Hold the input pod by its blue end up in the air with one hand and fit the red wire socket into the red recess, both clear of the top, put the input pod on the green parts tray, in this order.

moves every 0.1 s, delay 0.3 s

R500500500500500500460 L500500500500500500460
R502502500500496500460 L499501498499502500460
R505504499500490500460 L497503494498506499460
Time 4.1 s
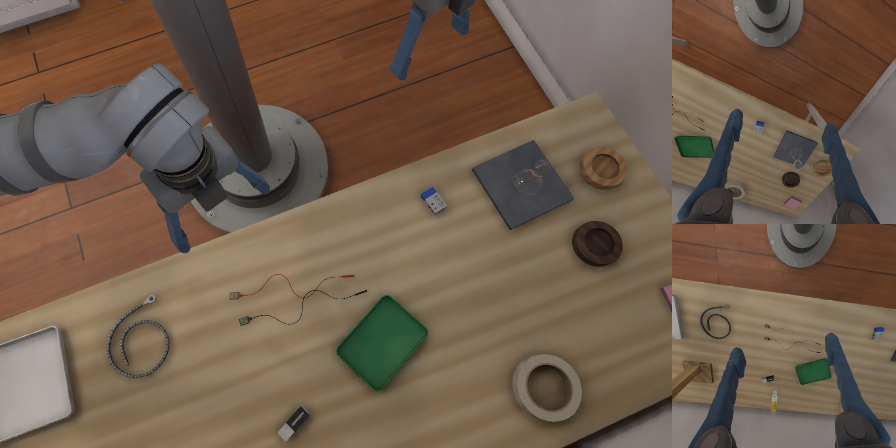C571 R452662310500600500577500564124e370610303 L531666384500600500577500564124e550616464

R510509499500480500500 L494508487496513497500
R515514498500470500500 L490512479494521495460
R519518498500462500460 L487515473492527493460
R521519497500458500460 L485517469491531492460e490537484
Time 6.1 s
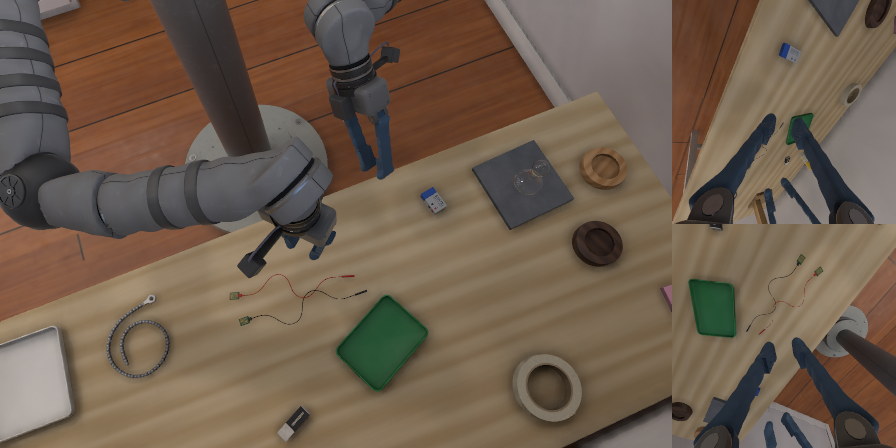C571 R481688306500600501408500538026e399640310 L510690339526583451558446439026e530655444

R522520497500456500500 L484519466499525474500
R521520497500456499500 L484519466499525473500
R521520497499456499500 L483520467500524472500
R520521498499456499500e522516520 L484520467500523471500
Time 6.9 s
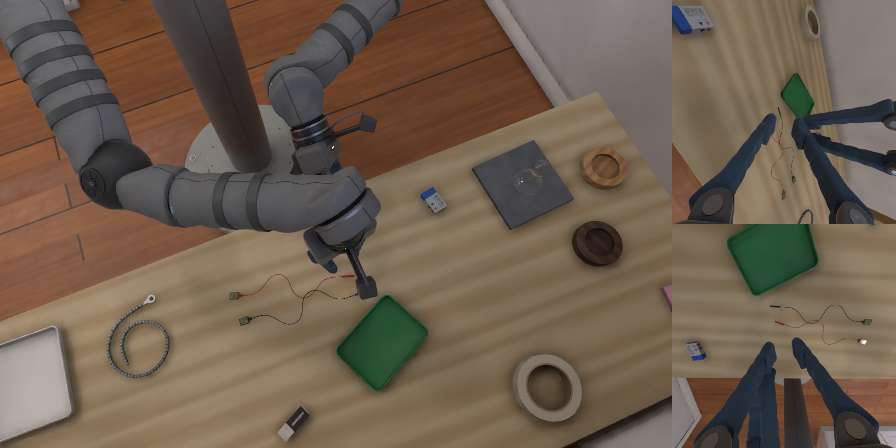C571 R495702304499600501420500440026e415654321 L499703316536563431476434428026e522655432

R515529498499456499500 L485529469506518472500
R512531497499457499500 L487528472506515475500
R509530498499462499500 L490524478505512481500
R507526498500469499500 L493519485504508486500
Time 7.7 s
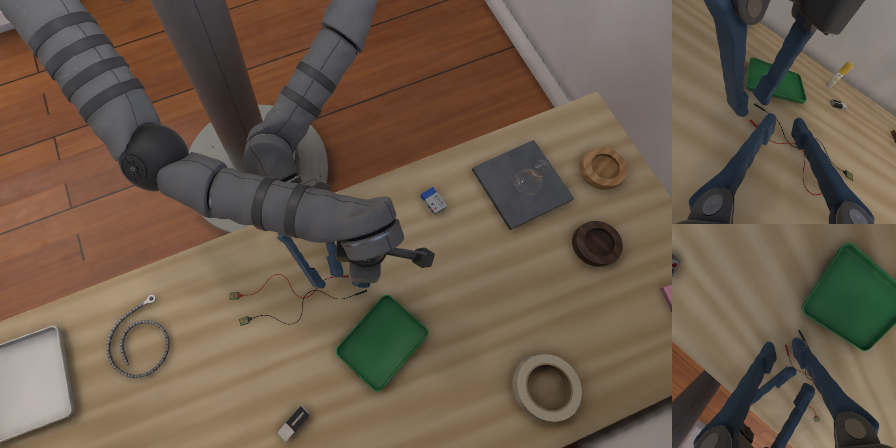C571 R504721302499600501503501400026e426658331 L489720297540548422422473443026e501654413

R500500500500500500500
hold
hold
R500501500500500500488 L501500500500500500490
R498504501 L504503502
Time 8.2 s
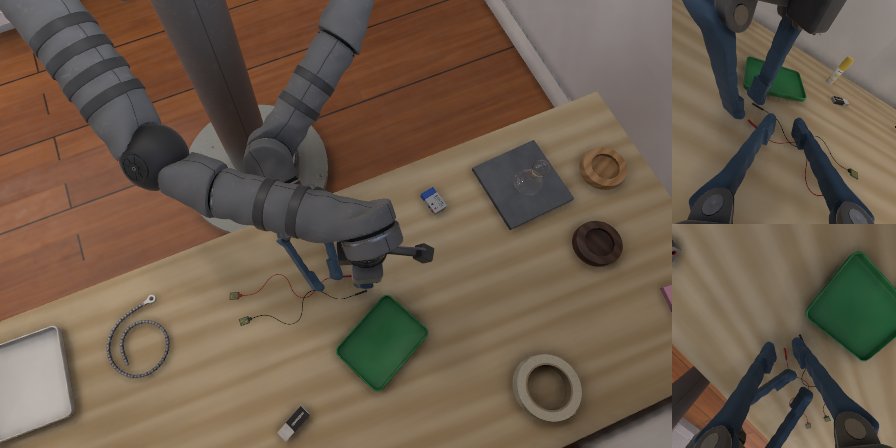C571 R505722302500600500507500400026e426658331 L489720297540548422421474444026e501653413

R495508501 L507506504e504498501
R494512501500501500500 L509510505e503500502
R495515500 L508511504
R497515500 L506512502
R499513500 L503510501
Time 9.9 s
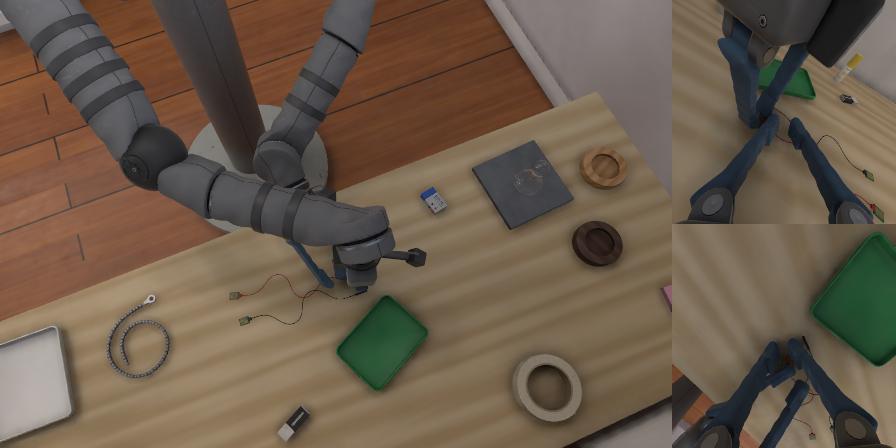C571 R503728303500600500506500400014e424661332 L492725298540548422421474444016e501654414

hold
R500499499500502500500
R499499498500503500500
R499499498500503500500
R500500498500502500486
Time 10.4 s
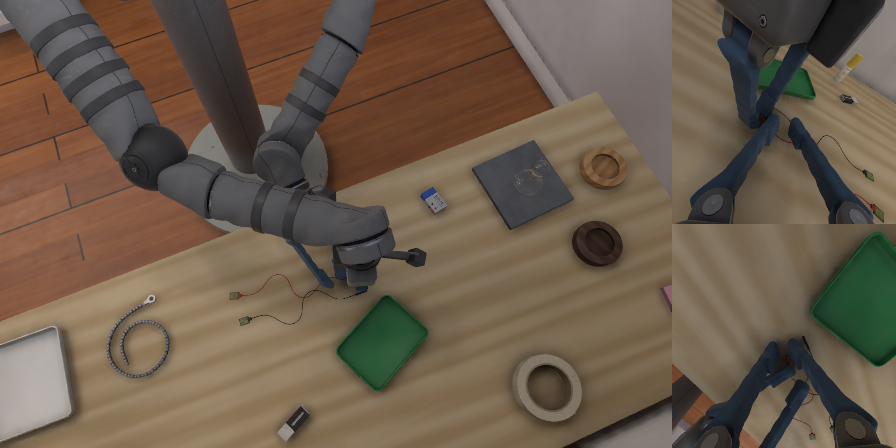C571 R503728303500600500506500400014e424661332 L492725298540548422421474444016e501654414

hold
hold
R500500500
hold
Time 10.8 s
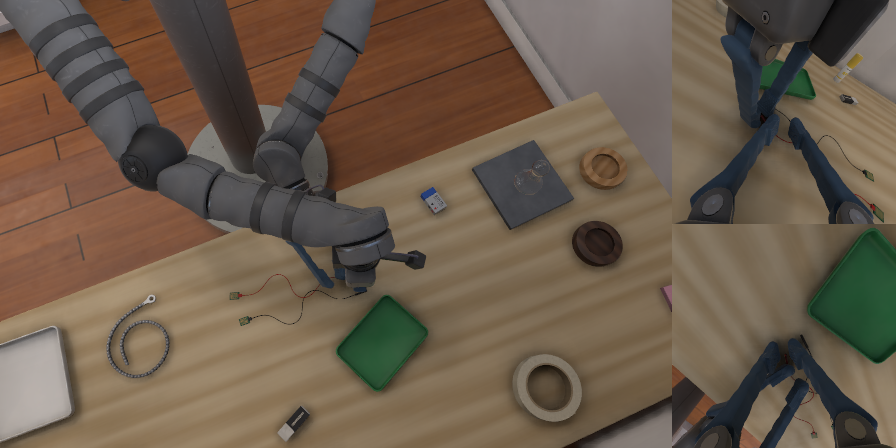C571 R502728302500600500503500400014e424661332 L492725298540548422421474444016e501654414

hold
hold
L498497501499500500500
R500499500 L496492504497500500500
R500494500 L490487510492500500500
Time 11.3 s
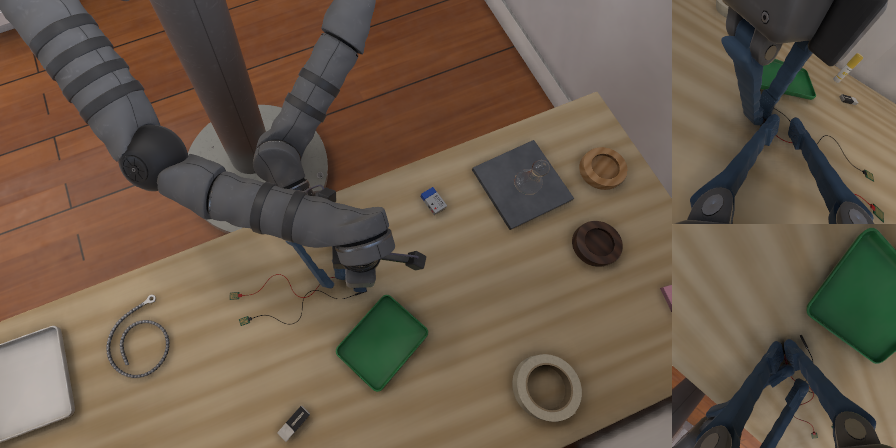C571 R503728302500600500503500400003e424661332 L492725298540548422421474444016e501654414

R499489499501502501500 L486485514488500500500
R495487498501509502500 L486488514488500500500
R492489497502516504500 L489492510490500500500
R488492495502522505500 L493494507493500499500
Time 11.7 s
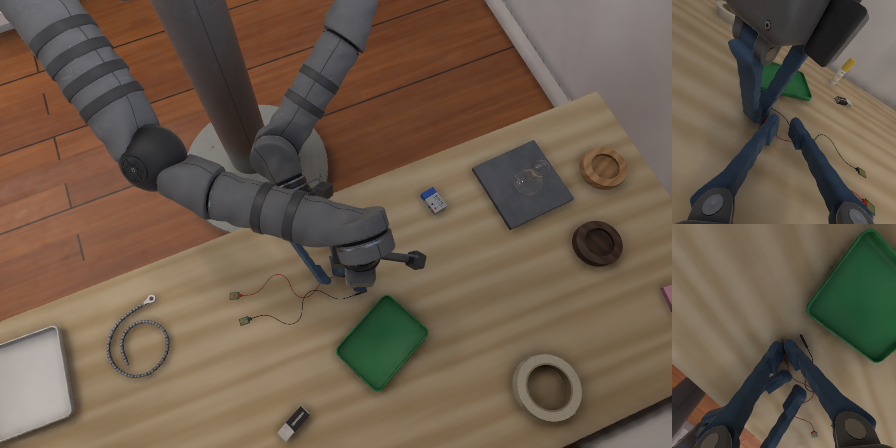C571 R502727302500600500503500400003e424661331 L490722300540544420421472445016e503655415

R487493494503526507500 L494496505495500499500
R486494494502527508500 L496497504496500500500
R487494496502527508500 L497498504497500500500
R488495497501527508500 L498499503
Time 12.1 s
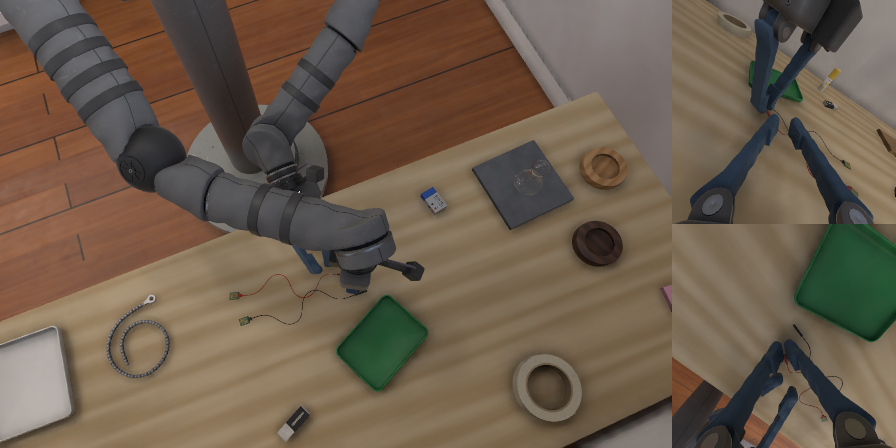C571 R500724301496600502484502401003e424659330 L487719304540535415421466449016e505659419

R489494497501527508500 L498499502498500500500
R489495498500527509500 L498499501498500500500
R490494499499527509500
R491494499499527510500 L500500499498500500500
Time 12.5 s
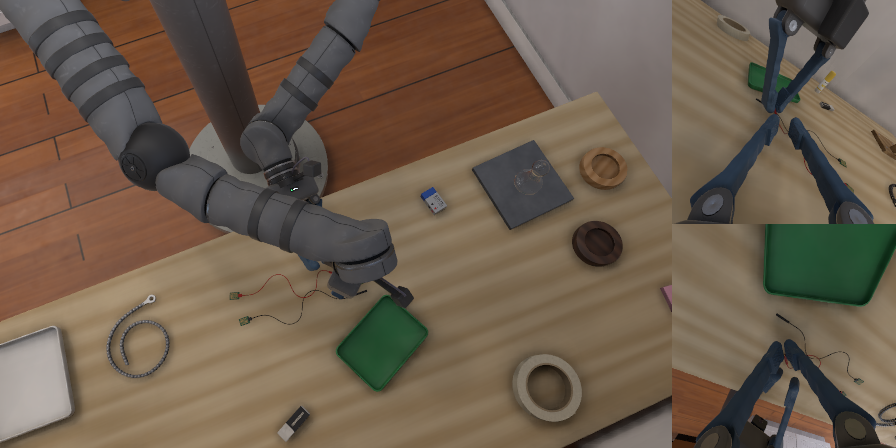C571 R495722299489599507454501411003e427656330 L486719305540532414421464450016e505661420

R491494500499526509500 L502501497
R493496500499521508500 L503501495
R495497500498516506500 L504502495
R497498500 L503501495
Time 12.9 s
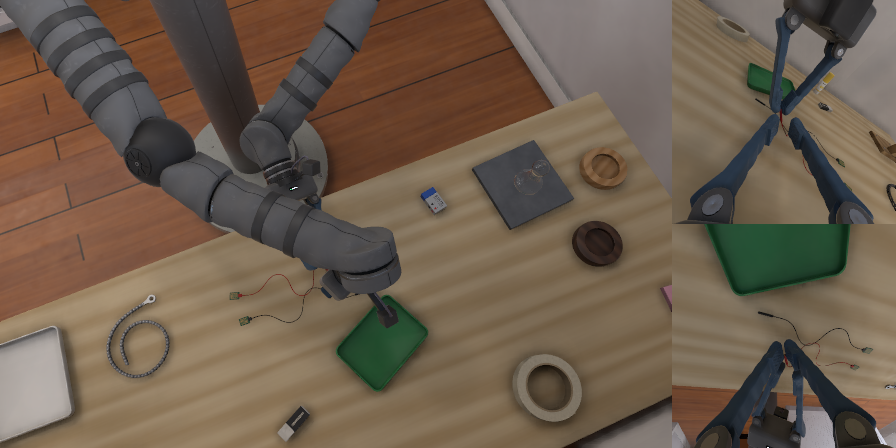C571 R492720299481598512428494430003e430653330 L485719305540530414421463450016e504662421

L503501496
hold
hold
hold
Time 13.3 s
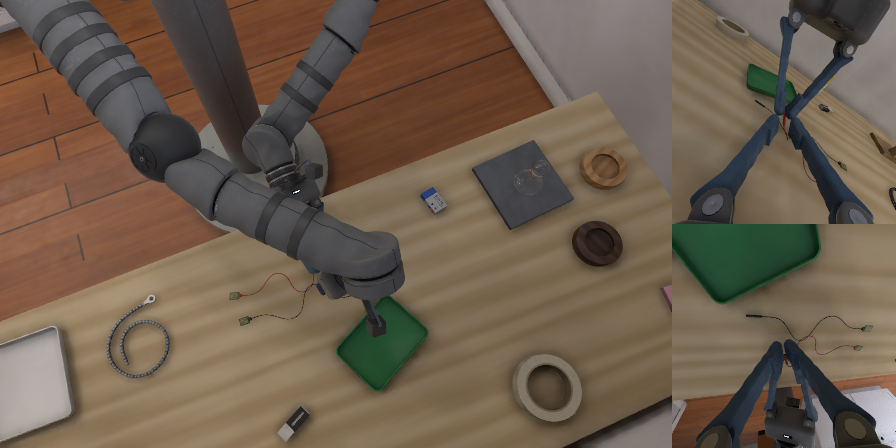C571 R490719299477596514418488444003e432650331 L487719303540530413421463451016e503661420

hold
hold
hold
hold
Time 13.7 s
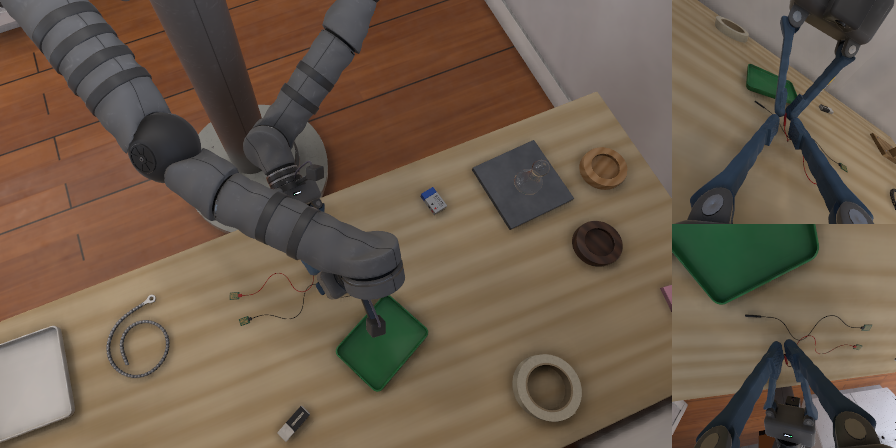C571 R490719299477596514418488444003e432650331 L487719303540530413421463451016e503661420

L500500500500500500484
hold
hold
hold
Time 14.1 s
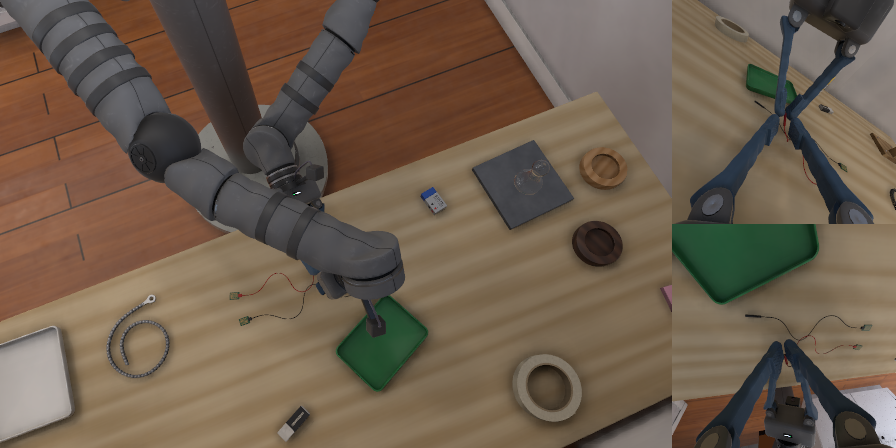C571 R490719299477596514418488444003e432650331 L487719303540530413421463451016e503661420

hold
hold
R500500500500501500500
hold
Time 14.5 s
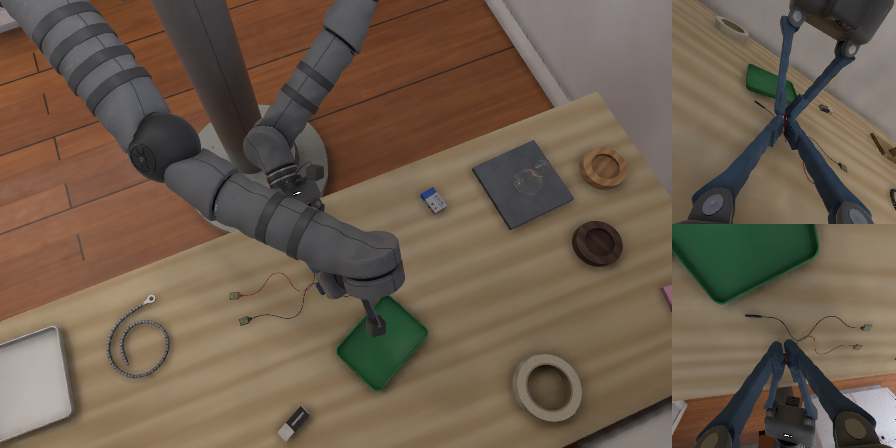C571 R490719299477596514418488444003e432650331 L487719303540530413421463451002e503661420

hold
hold
hold
R500500500500500500510
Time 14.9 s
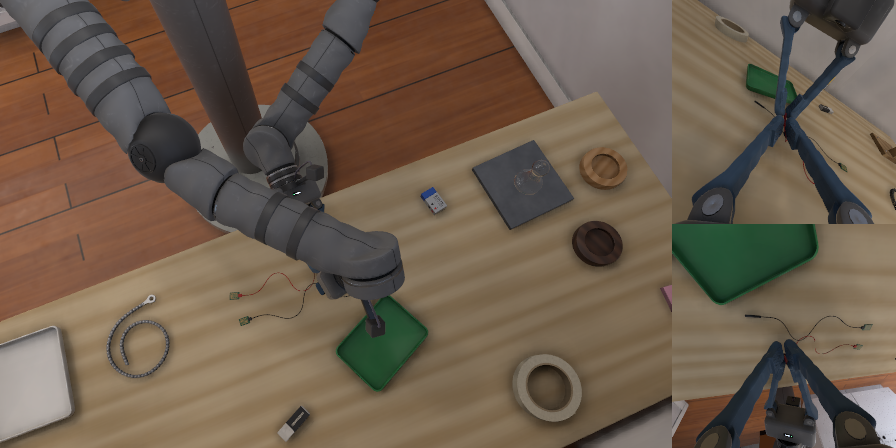C571 R490719299477596514417488445003e432651331 L487719303540530413421463451002e503661420

R500500500500500500509
hold
hold
hold
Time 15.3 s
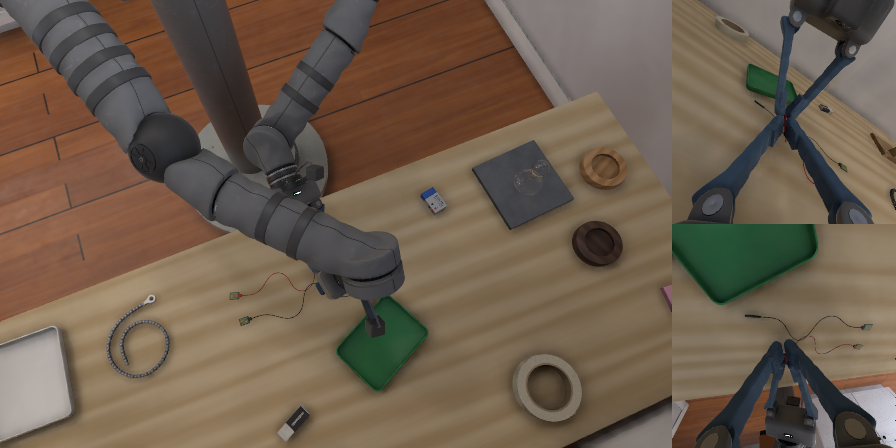C571 R490719299477596514417488445003e432651331 L487719303540530413421463451002e503661420

hold
R501498498
R504493494499500498500
R512489497497500496500
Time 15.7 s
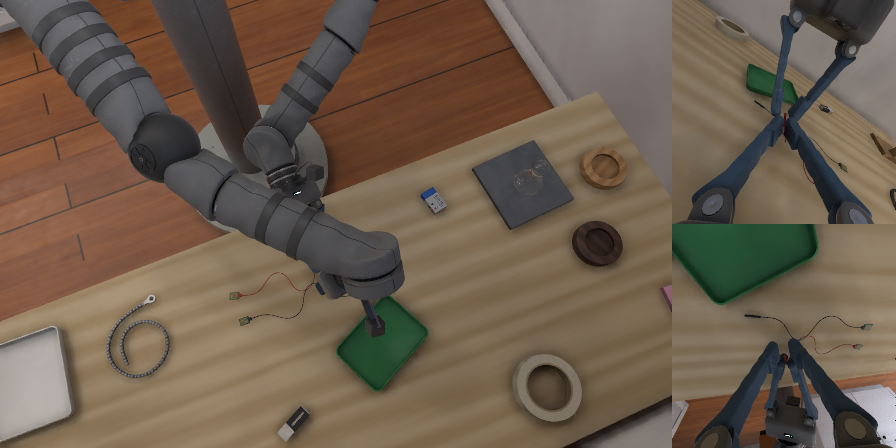C571 R490719299477596514417488445015e432651331 L487719303540530413421463451002e503661420

R523488505494500494500
R534492520492500492500
R543498535491500491500
R546502545491500491533
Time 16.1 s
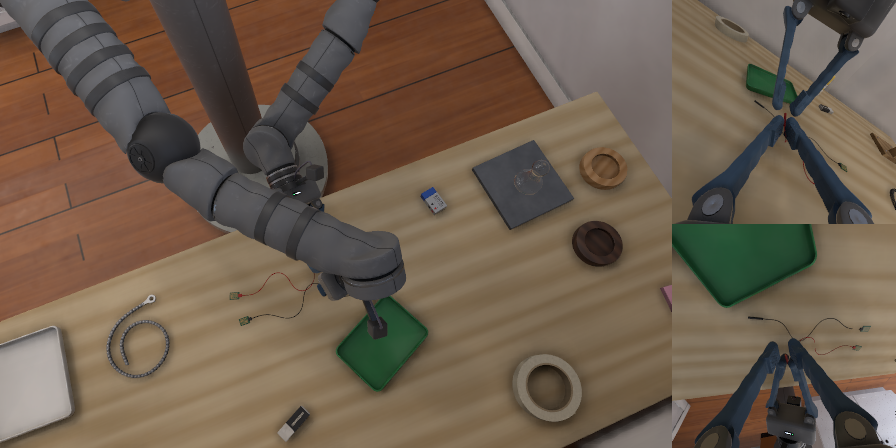C571 R492716298480597512417489445015e432650330 L487719303540530413421463451002e503661420

R548504550491500490500
R549504551491500490500
R548504551491500490500
R549504551491500490500
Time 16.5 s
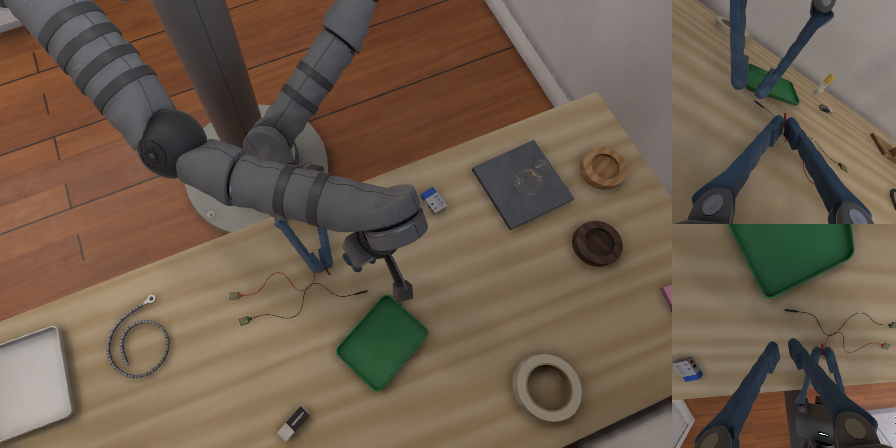C571 R508716311491600500416492446015e435655336 L487719303540530413421463451002e503661420

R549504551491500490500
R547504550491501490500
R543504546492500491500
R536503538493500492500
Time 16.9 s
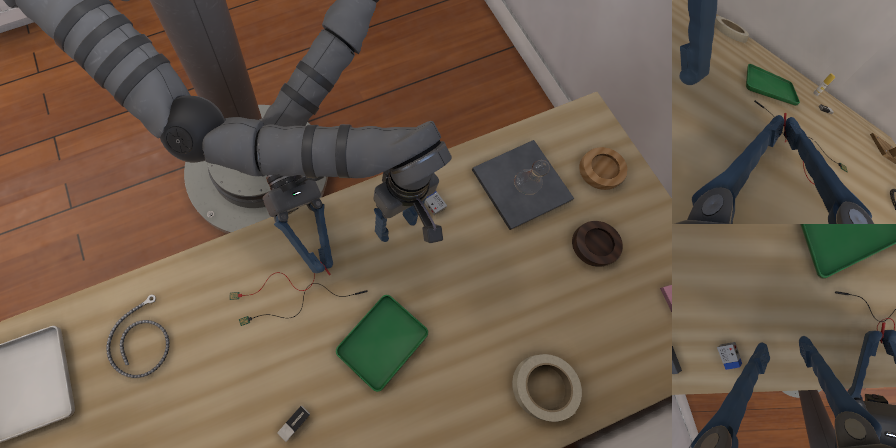C571 R523717326500600491415495447048e439657342 L487719303540530413421463451002e503661420

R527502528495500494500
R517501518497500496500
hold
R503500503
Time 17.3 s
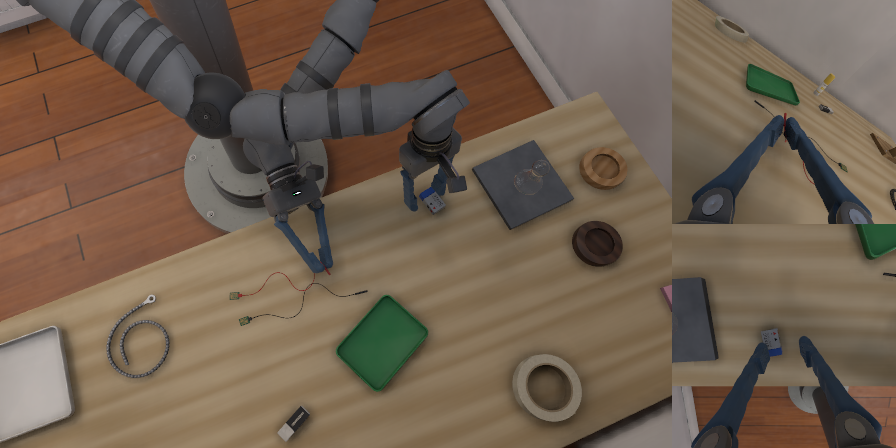C571 R537718341510598481415499448048e446657352 L487719303540530413421463451002e503661420

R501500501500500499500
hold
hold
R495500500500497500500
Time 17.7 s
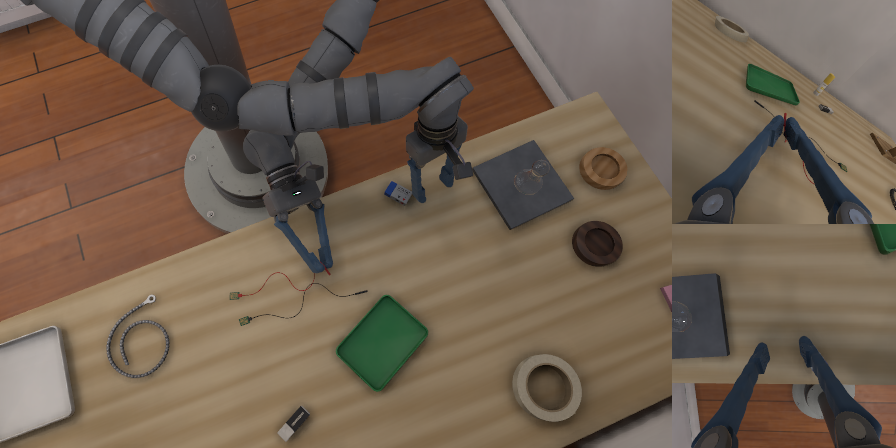C571 R540718344512597480415500448048e449657355 L487719303540530413421463451002e503661420

R489500501500492500500
R477500503500485500500
R468500504500479500500
R462500505500475500500
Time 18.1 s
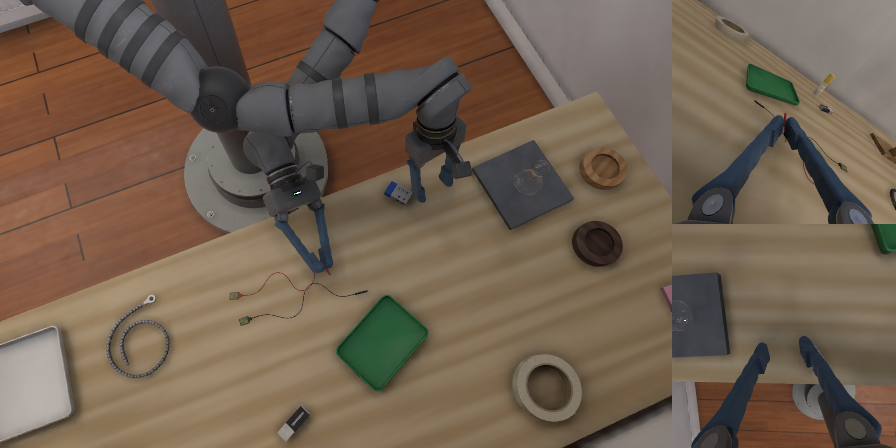C571 R539718344513597480416500446048e448658355 L487719303540530413421463451002e503661420

R461500506500474501500
R467501505500478501500
R476501504500484501500
R486501502501491501500
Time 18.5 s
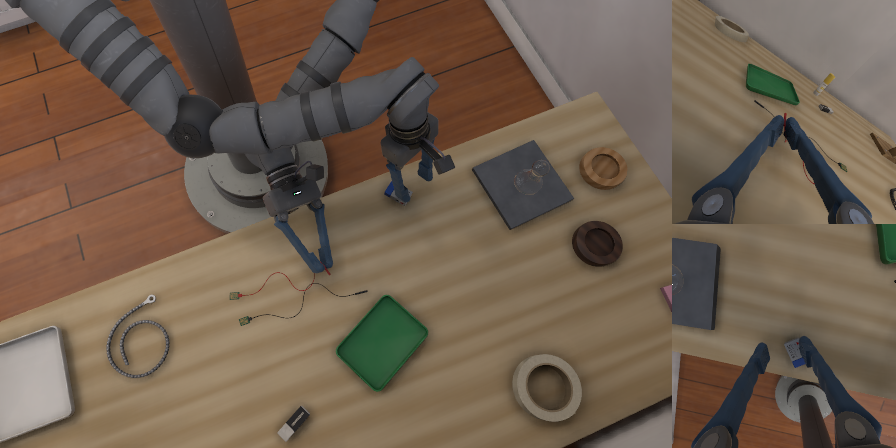C571 R529718346518597483431500428048e437665348 L487719303540530413421463451002e503661420

hold
hold
hold
R500500500500500500500
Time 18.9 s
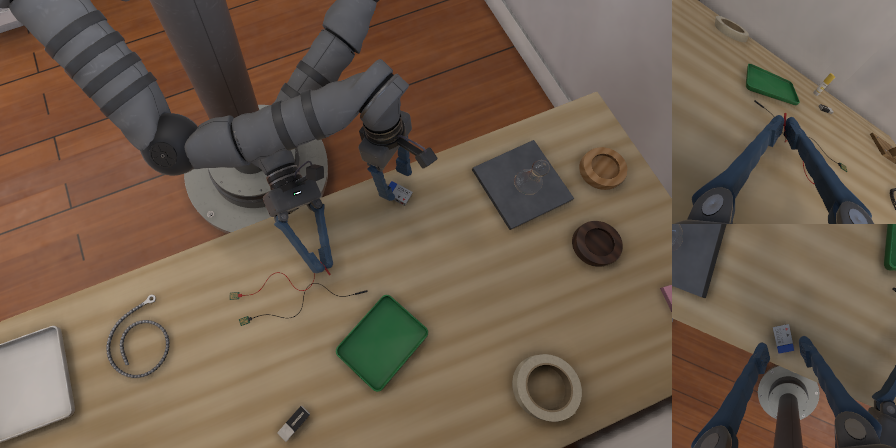C571 R521718347521597486445500417048e427670342 L487719303540530413421463451002e503661420

hold
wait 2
R500505500500499500500
R500510501500497500500
R500517501
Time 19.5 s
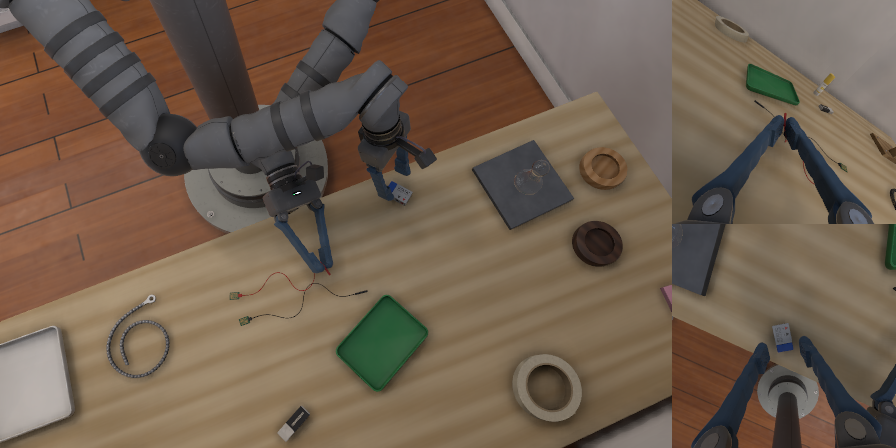C571 R521718347520597487445500416048e427670342 L487719303540530413421463451002e503661420

R500520501500497500500
R500520501
R500516500
R500510500
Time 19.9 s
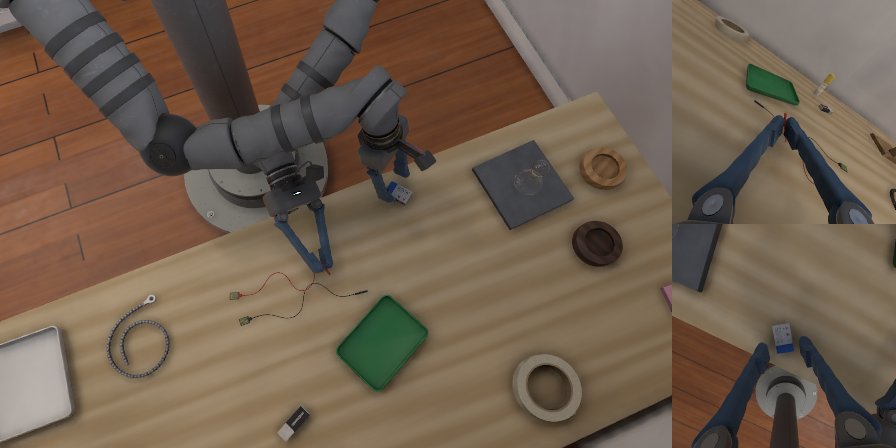C571 R521722347520597487447500415048e426670342 L487719303540530413421463451002e503661420

hold
hold
R500501500500500500460
R500500500500500500460
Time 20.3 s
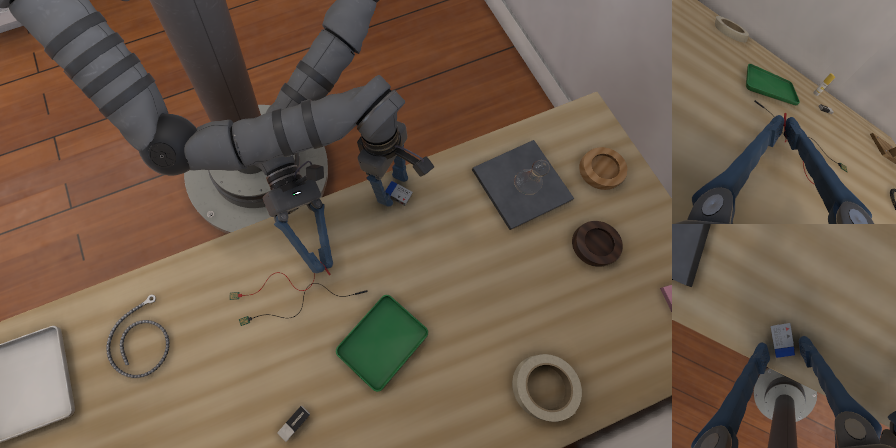C571 R521727347521597488449500414048e425672343 L487719303540530413421463451002e503661420

R500500500500500500460
hold
R500500500500500500460
hold
hold
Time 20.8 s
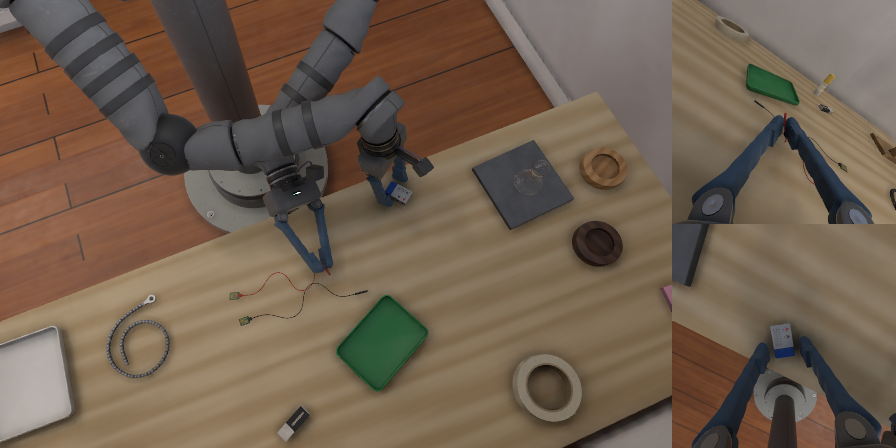C571 R521727347521597488449500414041e425672343 L487719303540530413421463451002e503661420

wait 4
R500494500 L500500500500499500500
R499488499500501500500
R497481493501507500500 L499499500499498502500
R494479486502515500500 L500499501499498503500
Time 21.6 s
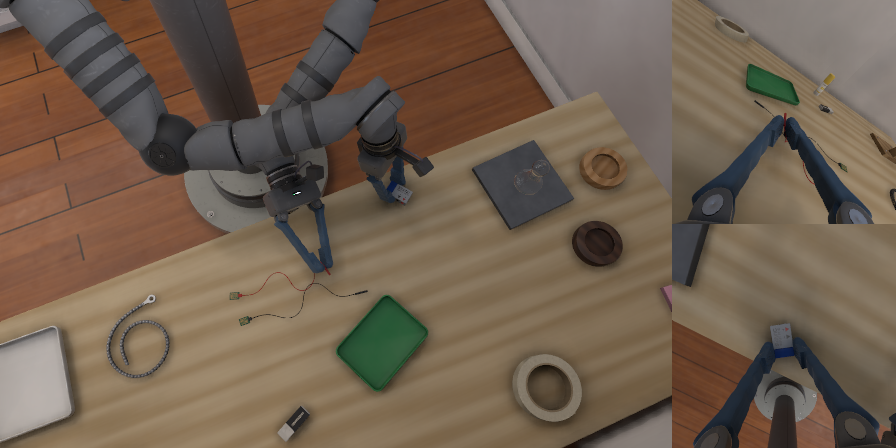C571 R521727347521597488449500414029e425672343 L487719303540530413421463451002e503661420

R492482480504522501500 L500498501499497503500
R490487475505527501500 L500497501498496504500
R489491472505530501500 L499497501498495505500
R488493471504531501500 L499496501497494505500e495503499
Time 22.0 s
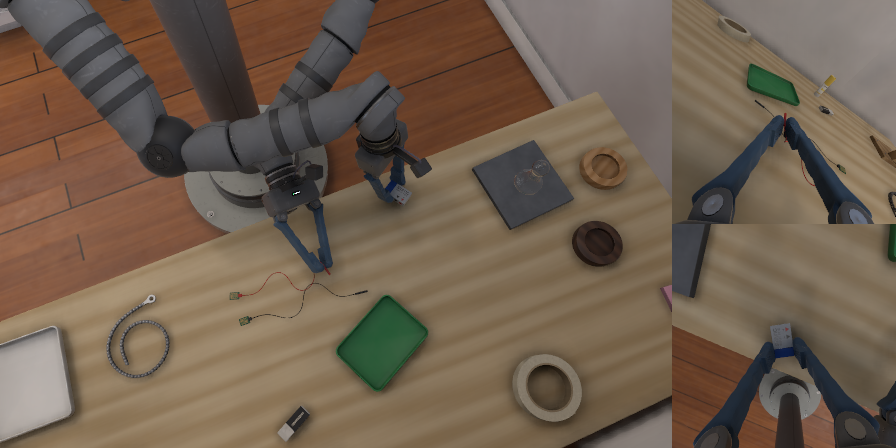C571 R520721345520597487440502420029e425671342 L487719303541530414423461449002e503662420

R488493471503531501500 L499495501497494506500
R488493471503531501500 L500495501497493506500
R488493471502531500500 L500495501497493507500
R488493471502531500500 L500495501496493506500
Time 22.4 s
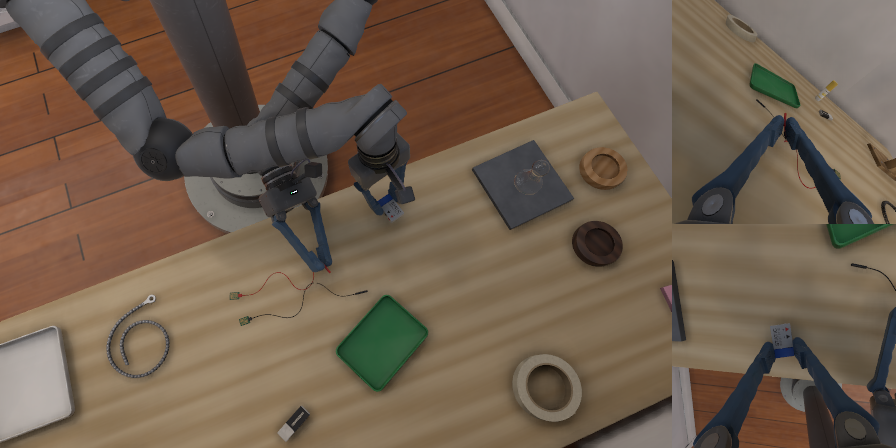C571 R516718336514598487417505445029e425669340 L486718303544530416428456446002e502663420

R488493472502531500500e500497497 L500495501496493506500
R488493471501531501500 L500495501496493506500
R488493471501531500500 L500495501496493506500
R488493471500531500500 L500496501496494505500
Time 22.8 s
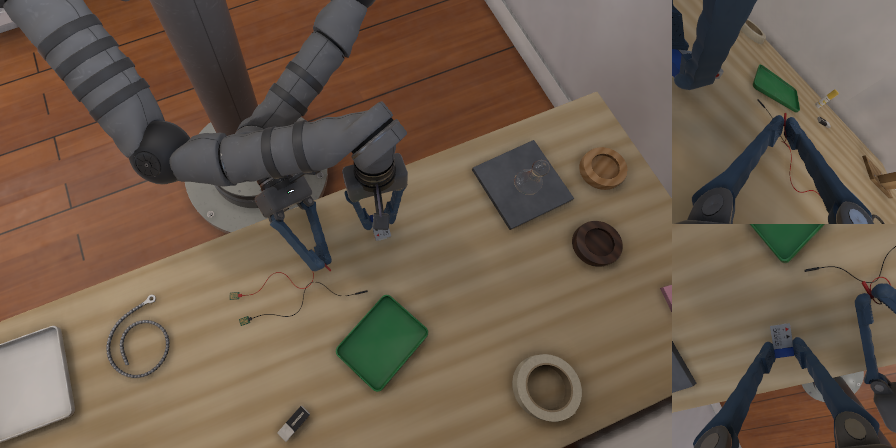C571 R512716326509599486402506479029e424667338 L486716304549531418437448443002e500664420

R488493471500531500500 L501496500496495504500
R488493471500531500500 L502496499497496504500
R488493472499531500500 L505497497498497503500
R488493473499530500500 L505498496499498502500
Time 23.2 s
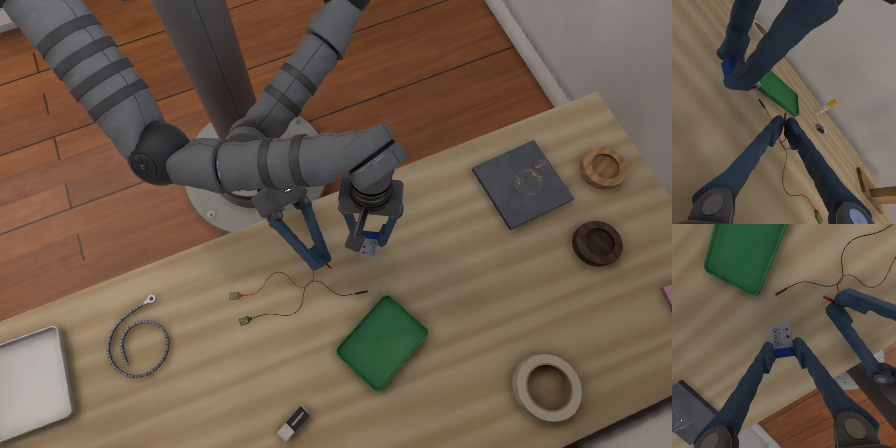C571 R508713316504599485401506515029e424666336 L486714304553531421445442441002e497667420

R490494477499525500500 L506499496
R493496483499518500500 L505499496
R496497490499511500500 L504500497
L503500498
